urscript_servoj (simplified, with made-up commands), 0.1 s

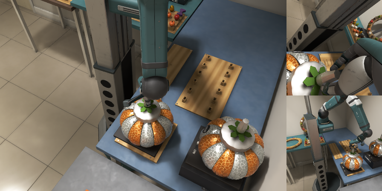R joints 64 52 98 68 171, 223 -354 247, 8 5 -100, -55 84 0, 15, tips 15 25 125, 15 67 125, 7 44 72. Torso joints 935. Base. Camera 419 -863 978, -23 56 -79, 92 38 0
servoj([1.1140, 0.9020, 1.7032, 1.1872, 2.9838])
rq_move(214)
set_thumb([0.015, 0.025, 0.125])
set_index([0.015, 0.067, 0.125])
set_middle([0.007, 0.044, 0.072])
set_torso([0.935])
set_base([0.000, 0.000, 0.0000])

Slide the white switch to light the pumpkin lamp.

servoj([1.1122, 0.8830, 1.7105, 1.1986, 2.9852])
rq_move(207)
set_thumb([0.016, 0.024, 0.125])
set_index([0.015, 0.070, 0.126])
set_middle([0.006, 0.044, 0.074])
set_base([0.000, 0.000, 0.0002])
